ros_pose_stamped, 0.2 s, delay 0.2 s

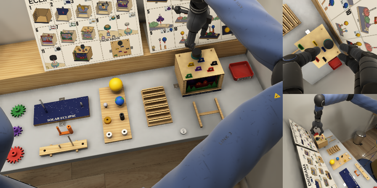R 916 -135 223, 20 5 -98, 98 -3 20, 50, tips 0 -37 177, 15 35 178, -15 35 178. Base. Camera 52 -385 1096, 50 30 -81, 44 -90 -6
pose: {position: {x: 0.9164, y: -0.1349, z: 0.2231}, orientation: {x: 0.712, y: 0.694, z: 0.091, w: 0.054}}
gripper: {position: 0.0500}
thumb: {thumb_x: 0.0000, thumb_y: -0.0373, thumb_z: 0.1768}
index: {index_x: 0.0152, index_y: 0.0352, index_z: 0.1778}
middle: {middle_x: -0.0152, middle_y: 0.0352, middle_z: 0.1778}
base: {forward: 0.0000, left: 0.0000, turn_left: 0.000}

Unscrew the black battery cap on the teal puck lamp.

pose: {position: {x: 0.9327, y: -0.1415, z: 0.2003}, orientation: {x: 0.691, y: 0.722, z: -0.001, w: 0.002}}
gripper: {position: 0.0507}
thumb: {thumb_x: 0.0000, thumb_y: -0.0373, thumb_z: 0.1769}
index: {index_x: 0.0152, index_y: 0.0357, index_z: 0.1779}
middle: {middle_x: -0.0152, middle_y: 0.0357, middle_z: 0.1779}
base: {forward: -0.0001, left: -0.0001, turn_left: -0.001}
